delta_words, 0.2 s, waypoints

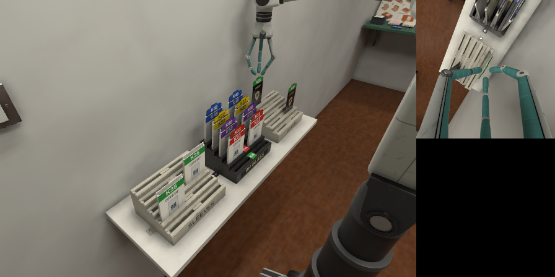R 221 426 1039, 3 100 -3, -77 4 64, 21, tips 0 -17 200, 15 9 199, -15 8 199. Base. Camera 698, 0 60 80, 100 0 0

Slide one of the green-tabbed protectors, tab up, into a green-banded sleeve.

R left 1 down 12 tipaway 0 close 1t500499500i500500500m501500500
